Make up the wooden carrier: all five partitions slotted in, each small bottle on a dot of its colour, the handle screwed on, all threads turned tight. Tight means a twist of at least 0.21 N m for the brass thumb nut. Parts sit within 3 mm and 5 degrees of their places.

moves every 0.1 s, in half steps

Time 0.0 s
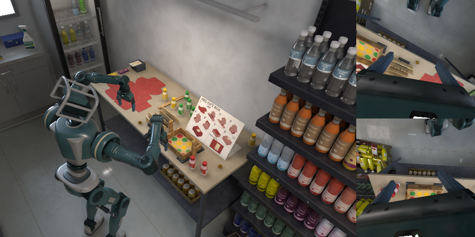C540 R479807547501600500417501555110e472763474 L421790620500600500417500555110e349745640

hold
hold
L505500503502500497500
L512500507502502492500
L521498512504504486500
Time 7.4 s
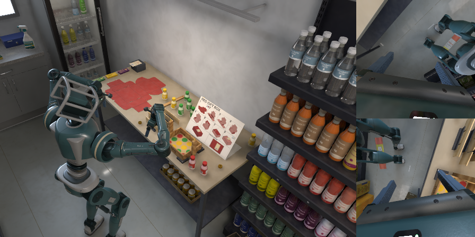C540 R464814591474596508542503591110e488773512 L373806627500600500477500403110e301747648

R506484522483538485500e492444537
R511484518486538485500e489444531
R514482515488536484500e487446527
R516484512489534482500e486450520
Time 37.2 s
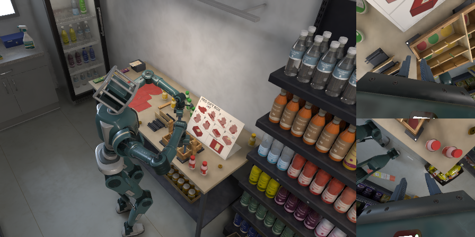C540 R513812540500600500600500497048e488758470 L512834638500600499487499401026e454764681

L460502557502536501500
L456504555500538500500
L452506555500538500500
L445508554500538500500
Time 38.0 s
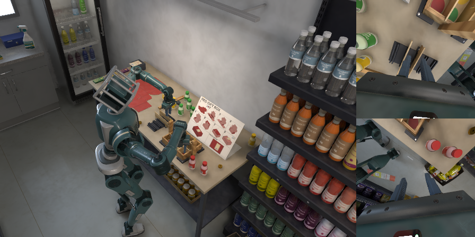C540 R513812540500600500600500497048e488758470 L490837661500600499437500423026e429768701

L422524550500536500500e415514534
L436526539500528500500
L454526527500520500500
L478518515
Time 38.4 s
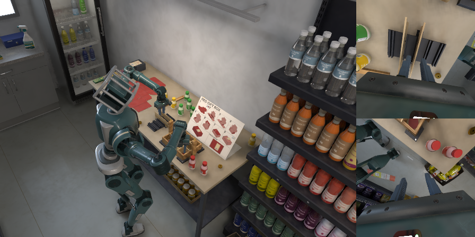C540 R513812540500600500600500497048e488758470 L477842669501600499423500436026e415771706

hold
L500500500
hold
L500502500
L500520500
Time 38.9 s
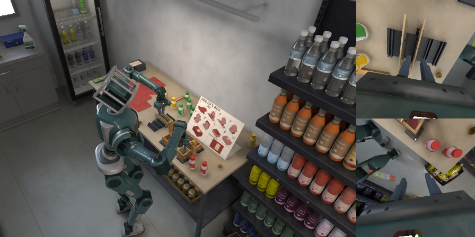C540 R513812540501600500600499497048e488758470 L477843669501600499423500436026e414772707

L500538500
L500546500
L500546500
L500542500
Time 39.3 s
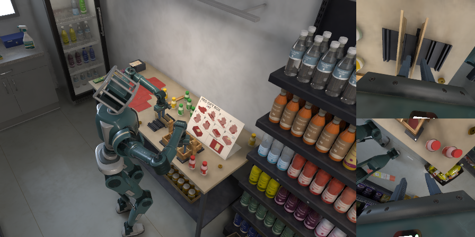C540 R513812540501600500600499498048e488758470 L477853669500600499423500436026e415775707

L500538500
L500522500
L500508500
hold
L500500500502500501474
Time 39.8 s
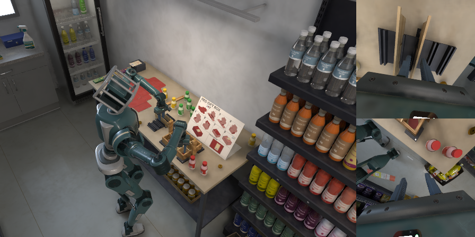C540 R513812540501600500600499498048e488758470 L477857669501600499423500436026e416777707

hold
hold
hold
hold
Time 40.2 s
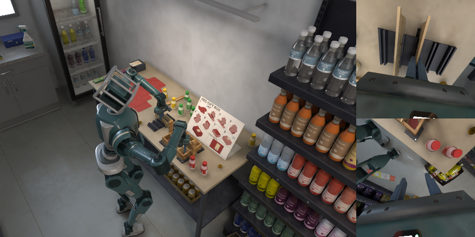C540 R513812540501600500600499498048e488758470 L477857669500600500423500436003e417777706

hold
hold
hold
L500472500498502499500
L503440499498506499500e488474500
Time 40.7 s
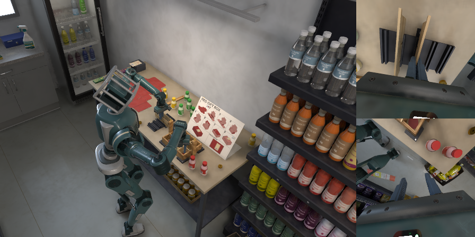C540 R513812540500600500600500498048e488758470 L477853669500600499423500437003e416776707

L518416497500516500500e503462495
L539410493502528501500
L562422490500534500500
L573440489500536500500
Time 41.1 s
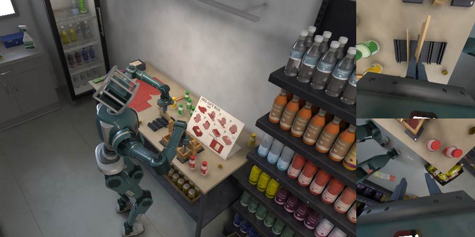C540 R513812540500600500600500497048e488758470 L485838668500600500413500450003e420769705

L579456488500538500500
L581466485500538500500
L580476482498538499500
L576482477499538497500
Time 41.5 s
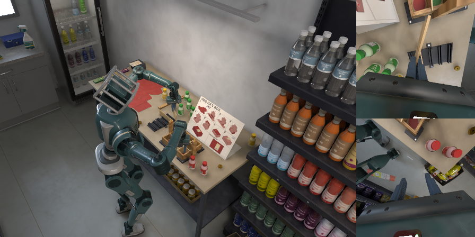C540 R513812540501600500600499498048e488758470 L503829664500600499402500479003e434766698

L570486471501538498500
L567490465501538498500
L564494458500538500500e558496453
L557496450500538500500
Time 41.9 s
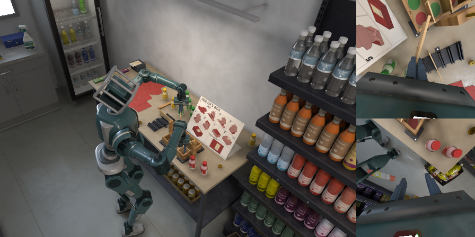C540 R513812540501600500600499498048e488758470 L515828657500600499400500504003e447766689

L548498442501538498500
L537504436499538497500
L527506430498538499500
L517508424500536500500
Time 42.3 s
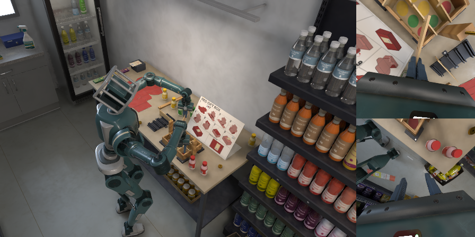C540 R513812540501600500600499498048e488758470 L524828644500600499405501531003e457767679

L507510421500536500500
L499512418501538498500
L489516415500538500500
L482518411500538500500
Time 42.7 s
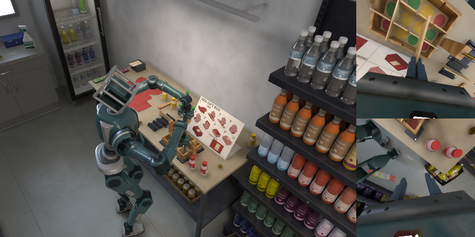C540 R513812540501600500600499498048e488758470 L523831624500600499419500559003e463769671

L477522408498536499500
L475524409498534499500e523506460
L478528427500528500500e519504463
L486528448500520500500
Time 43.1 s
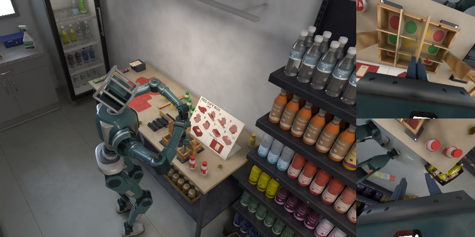C540 R513812540501600500600499497048e488758470 L518836608500600499433501574003e467770663

L494518475
L498506492
hold
hold
L502512501
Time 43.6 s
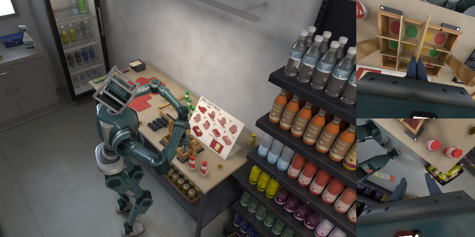C540 R513812540501600500600499498048e488758470 L518838605500600499436501577003e468771661

L502522501502500501500
L502528501
L502528501
L500542500
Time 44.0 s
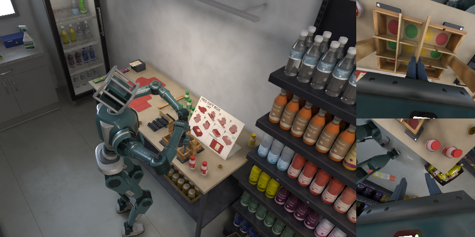C540 R513812540501600500600499497048e488758470 L518842605500600499436500577003e469774660

L500554500
L500560500
L500556500501500498500
L500536500
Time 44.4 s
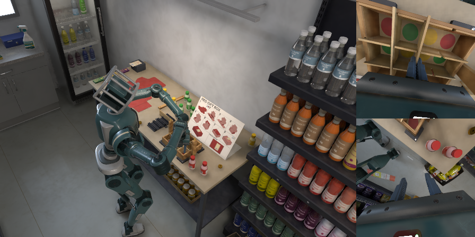C540 R513812540501600500600499497048e488758470 L518855605500600500436500577003e470780659

hold
hold
hold
L499502502500500500517
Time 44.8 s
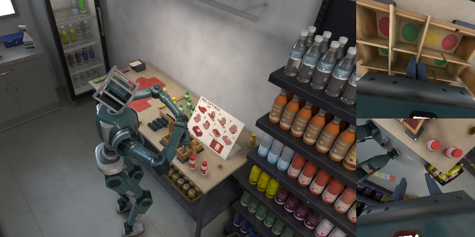C540 R513812540501600500600499498048e488758470 L518856605500600500436500577004e470781659

hold
hold
hold
R510506506 L500484500
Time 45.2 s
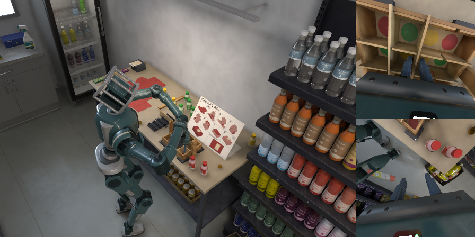C540 R513812540500600500600500497048e488758470 L518857605500600500436500577020e470781659

R529518517 L501456498
R549530531500502500500 L508430507500492500506
R566542541 L517416522500478500500
R573552545500502500500 L522416538500468500500
